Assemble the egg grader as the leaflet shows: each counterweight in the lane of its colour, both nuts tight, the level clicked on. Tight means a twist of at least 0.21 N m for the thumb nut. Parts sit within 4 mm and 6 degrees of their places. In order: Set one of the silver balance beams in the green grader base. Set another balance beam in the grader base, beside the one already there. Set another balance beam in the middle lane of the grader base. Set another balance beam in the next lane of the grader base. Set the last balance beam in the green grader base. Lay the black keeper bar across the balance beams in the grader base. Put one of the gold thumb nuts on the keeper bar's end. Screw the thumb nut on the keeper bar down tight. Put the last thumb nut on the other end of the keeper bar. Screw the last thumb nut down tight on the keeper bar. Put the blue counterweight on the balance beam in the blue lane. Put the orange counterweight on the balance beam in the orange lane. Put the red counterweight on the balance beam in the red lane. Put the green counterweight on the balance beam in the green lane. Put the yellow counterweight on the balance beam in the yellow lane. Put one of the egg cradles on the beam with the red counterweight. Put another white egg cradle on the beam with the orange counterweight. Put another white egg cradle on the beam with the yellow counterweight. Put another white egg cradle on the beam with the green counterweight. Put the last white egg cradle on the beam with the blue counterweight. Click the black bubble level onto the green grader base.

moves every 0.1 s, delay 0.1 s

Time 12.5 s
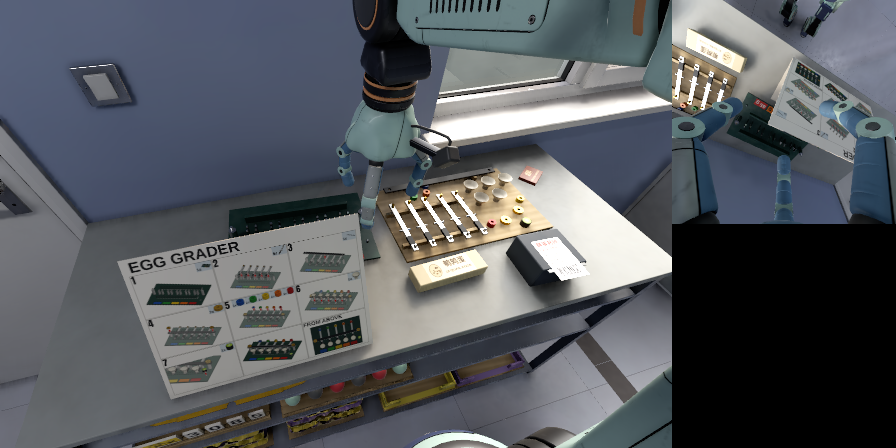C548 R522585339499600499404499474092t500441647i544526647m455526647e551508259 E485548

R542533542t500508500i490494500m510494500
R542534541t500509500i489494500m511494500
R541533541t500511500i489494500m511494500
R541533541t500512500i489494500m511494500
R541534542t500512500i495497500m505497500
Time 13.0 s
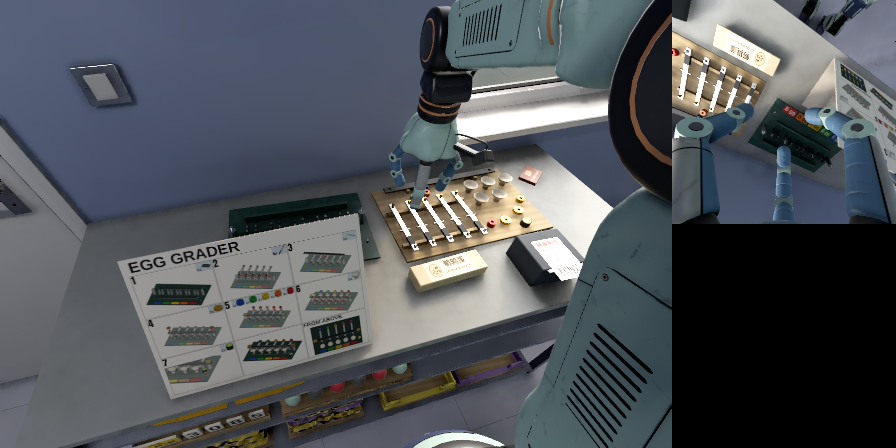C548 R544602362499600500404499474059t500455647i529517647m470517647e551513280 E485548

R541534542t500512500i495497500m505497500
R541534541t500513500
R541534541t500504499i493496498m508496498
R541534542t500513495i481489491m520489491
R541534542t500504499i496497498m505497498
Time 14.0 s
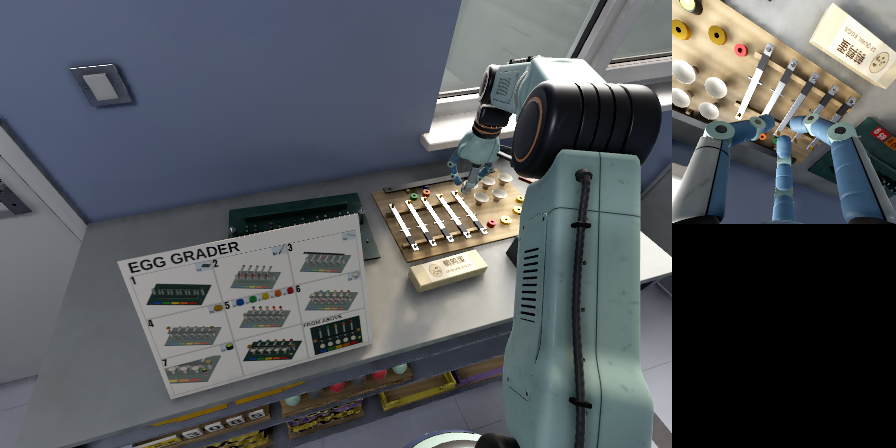C548 R589637407500600499404499473025t500478646i517510646m483510646e571552326 E485548

R526539528t500499500m498501500
R515541517
R507533508
R502523503
R500511502
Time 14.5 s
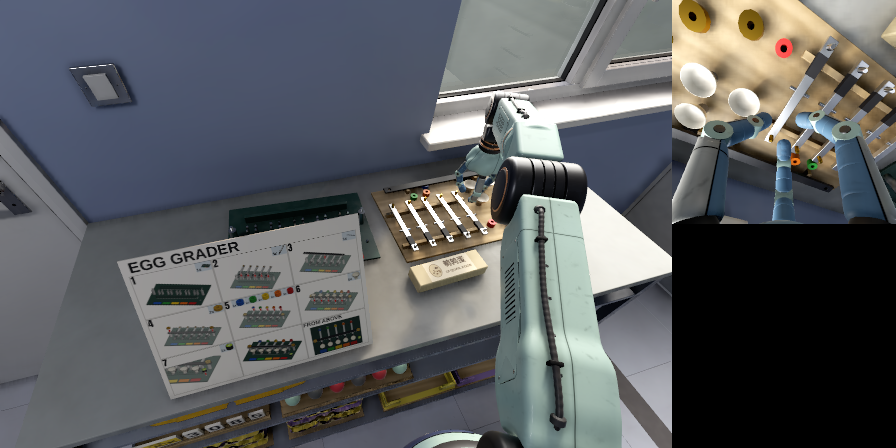C548 R601657419500600500404500473033t500475647i521512647m479512647e579583336 E485548

R499505501500500500500
hold
hold
R496503498
R492507496
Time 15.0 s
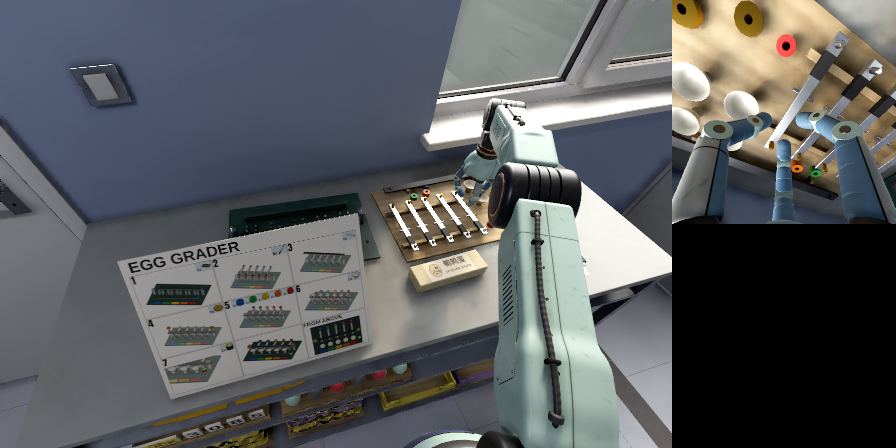C548 R601660420500600500404500473033t500475647i521512647m479512647e579585337 E485548

R493511496
R496514498
R499515499
R500512500t500506500i495497500m505497500
R500507500t500511500m509495500
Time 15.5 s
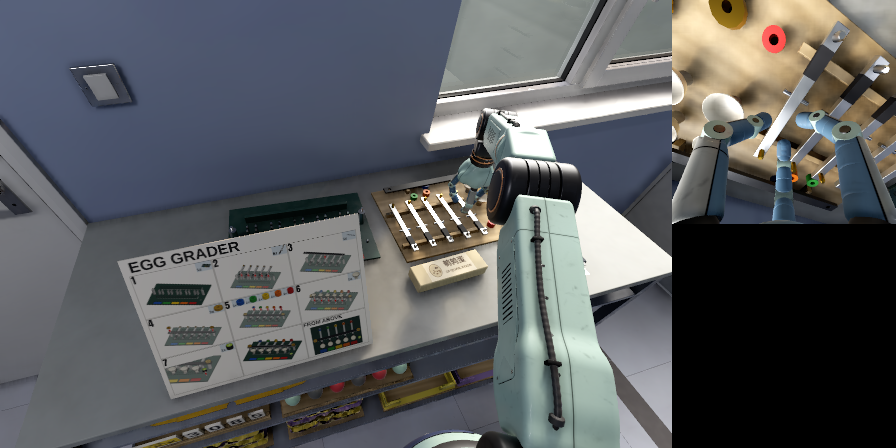C548 R598666418500600500404500473033t500475647i521512647m479512647e578583337 E485548

R500503500t500505500i495497500m505497500
Rt500506500i494497500m505497500
R500502500t500504498i496498498m504497498
R500502500t500509496i491495495m510494495
Rt500513493i487491491m515490491
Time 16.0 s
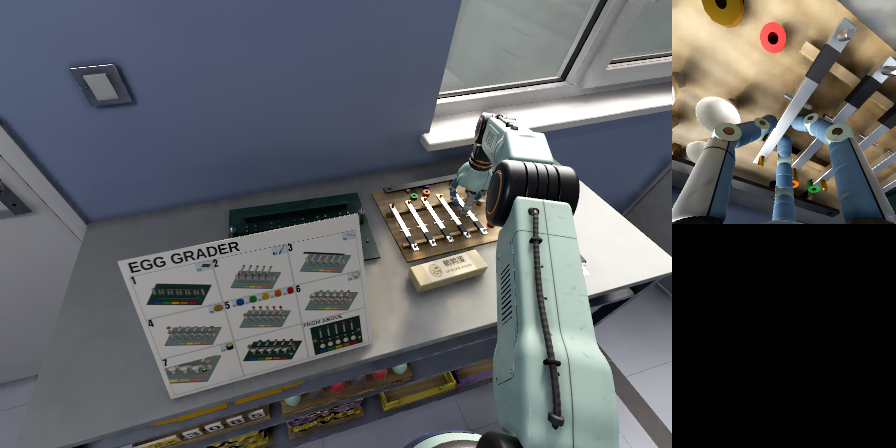C548 R598668418500600500404500473019t500483647i515509647m485510647e578584337 E485548

Rt500514493i487490492m514489491
R500501500t500514493i492490494m509489493
Rt500513494i497491497m503490497
Rm502489496
Ri498490497
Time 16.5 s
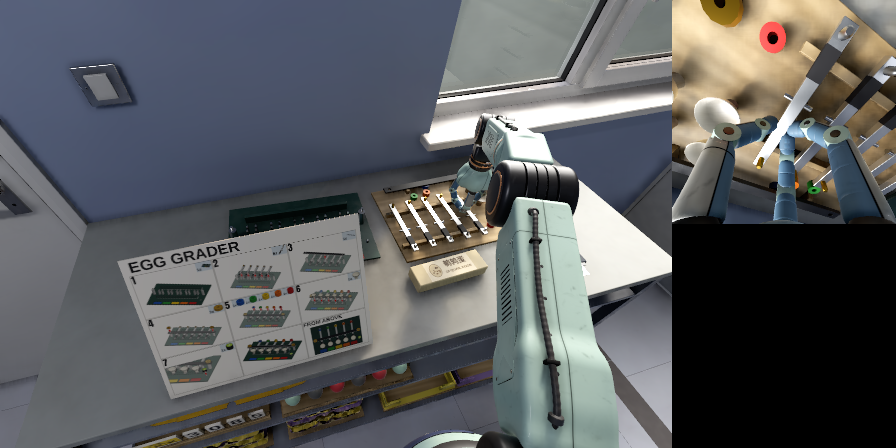C548 R598668418500600500404500473009t500484646i508508643m494508643e578584337 E485548

hold
R500500500t500514493i498490497m502489497
R500493500
R500484500t500515492i499490497m501488497
R500472500
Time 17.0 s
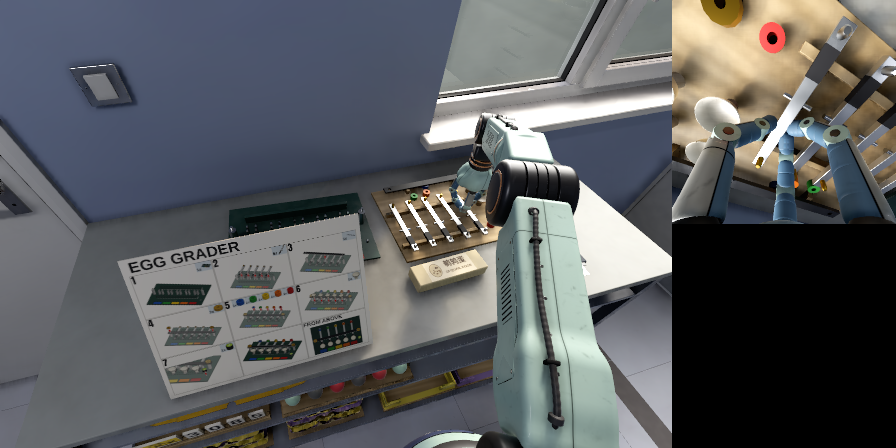C548 R598667418500600500404500473009t500483647i508507643m493507644e578583337 E485548

R497463500
R484461499500500499500i500490498m499489497
R467464498499501499500
R452478498499501499500
R443493497500501498500
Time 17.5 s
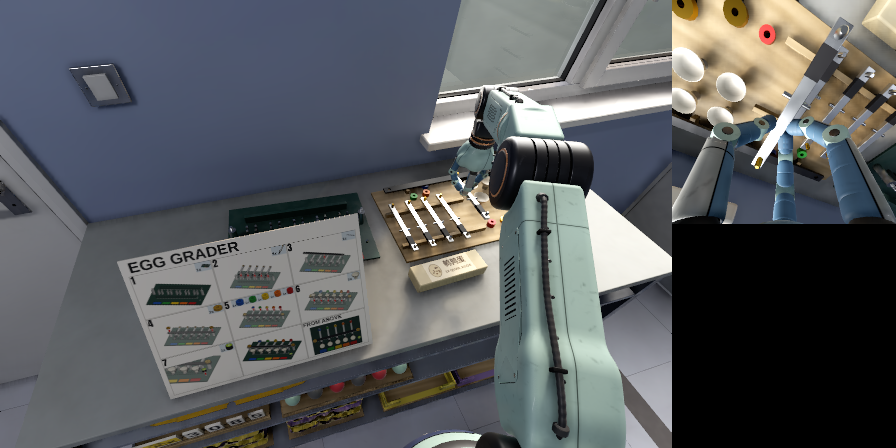C548 R591649418501600500404501474010t500482647i509506644m493506643e573571334 E485548

R438499497500502498500
R438499497499502499500
R440500497499502499500t500517491i501490498m498490498
R440500497
R438500497500501499500
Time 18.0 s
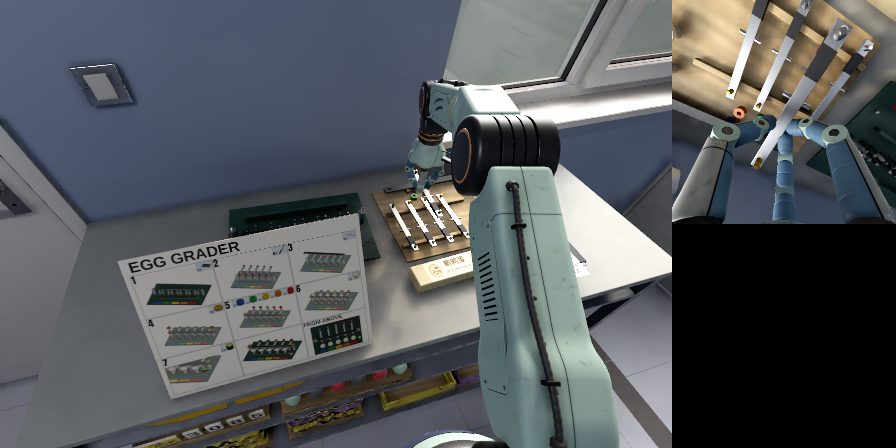C548 R559647416504600499403504477010t500482647i509506644m493506643e556562333 E485548

R439500497500502498500
R438500497
R440501497499501499500
R441501497499502499500
R444503497500502499500
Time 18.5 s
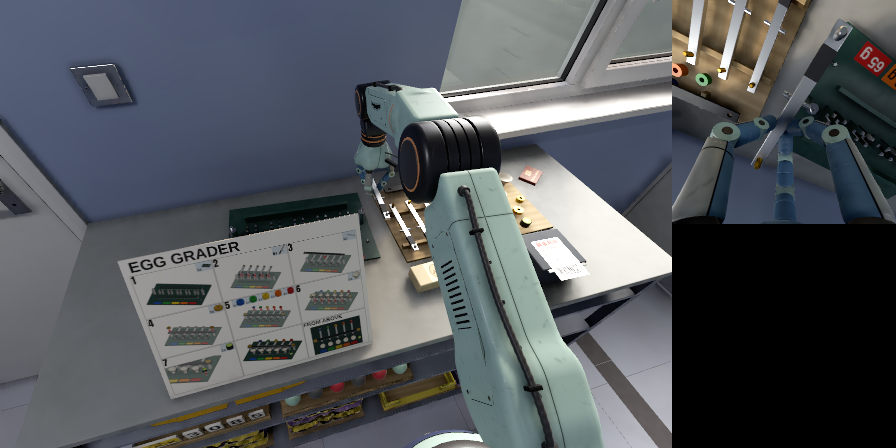C548 R526647414507600499402507479010t500482647i509506644m493506643e539564332 E485548

R459513498
R474523498500500500500
R488524499500500500500
R496518500
R500510500
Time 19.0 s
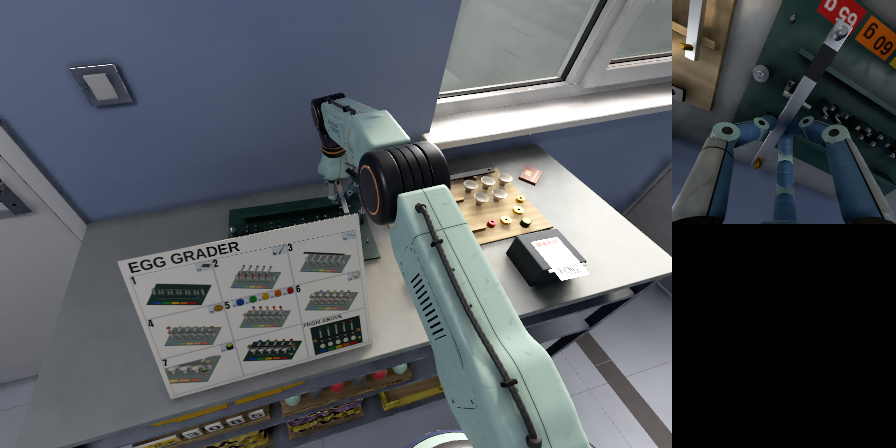C548 R506655413509600499402508481010t500482647i509506644m492506643e528574333 E485548

hold
hold
hold
R501501500
R501503500
R500505500500500499500
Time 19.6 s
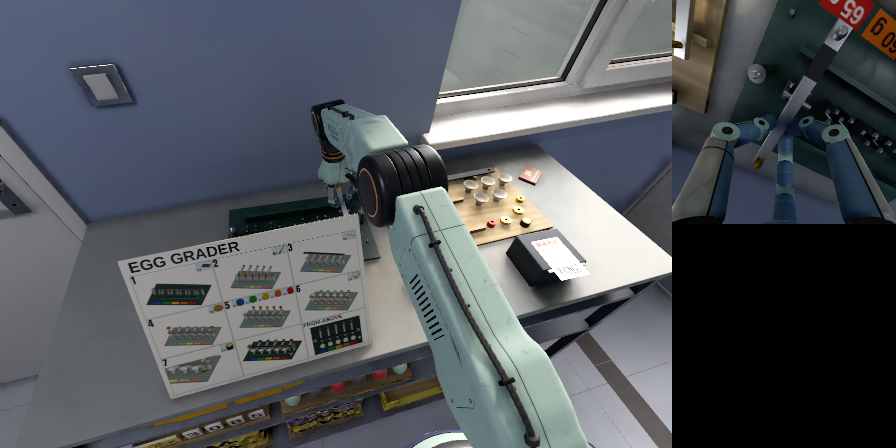C548 R506658413508600499402508481010t500482647i509506644m492506643e528575334 E485548

R500506499
R500506499
R500505500
R500505500
R500505500
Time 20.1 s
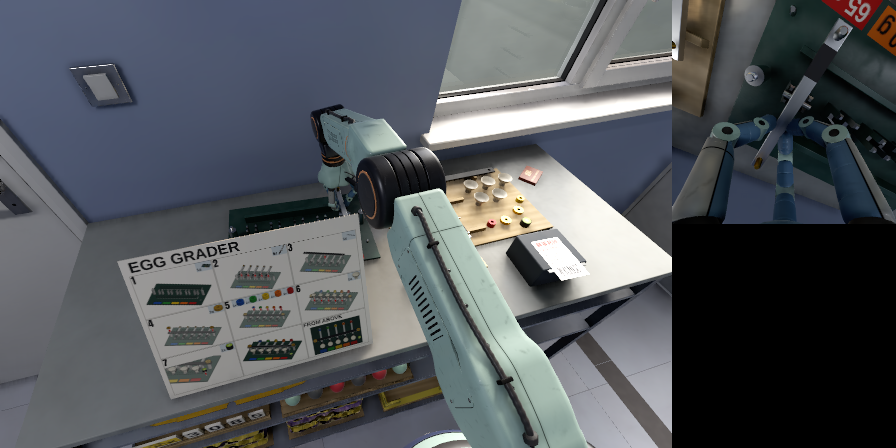C548 R507661413509600499402509481010t500482647i509506644m492506643e528577334 E485548

R500506500
R500506500
R500505500
R500504500
R500503500
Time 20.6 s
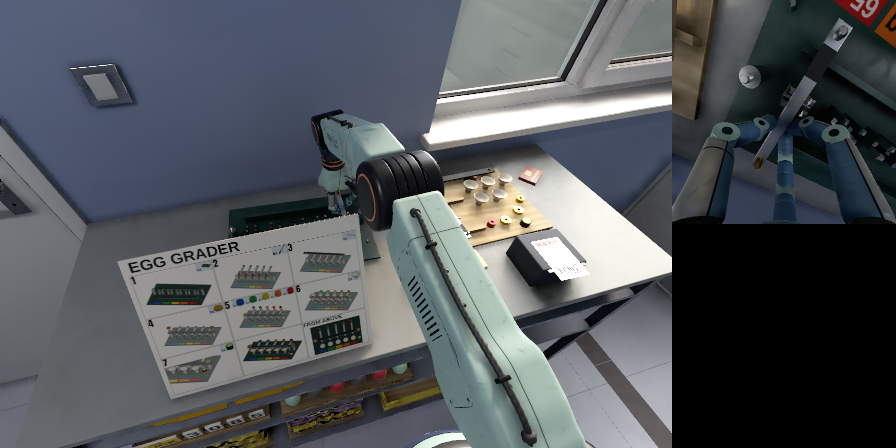C548 R507664413509600499402509481010t500482647i509506644m492506643e528578334 E485548

hold
hold
Ri499492498m500492499
Rt500508496i500496499m500496499
R500499500t500499500i501500500m499500500
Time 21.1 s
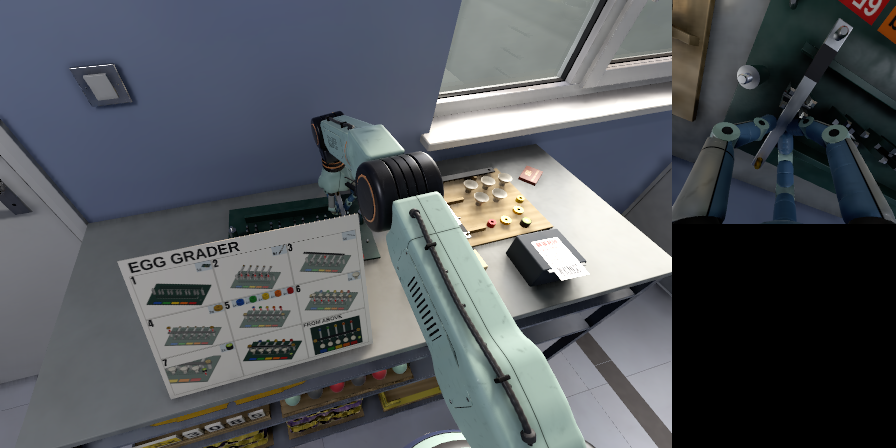C548 R507665413509600499402509481010t500482647i509506644m492507644e528579334 E485548

R500498500t500497500i502501500m498501500
R500497500i503501500m497501500
R500491500
R500483500
R500472500i502500500m498501500
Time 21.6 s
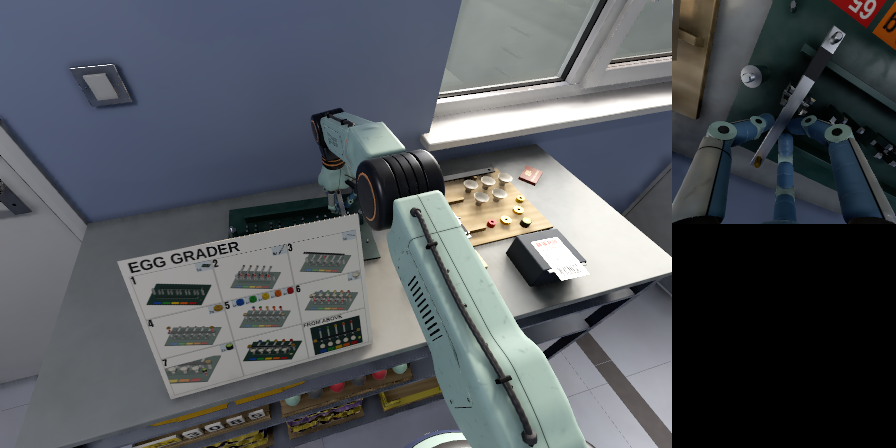C548 R507662413509600499402509481016t500479647i511508644m490508644e528578334 E485548

R504466500t500496500i507504502m492504502
R521469500500500501500i508504502m491504502
R540478500500499501500t500497500i507504502m492503502
R553488501500498502500m495502502
R559496501500498502500i503501501m497501501
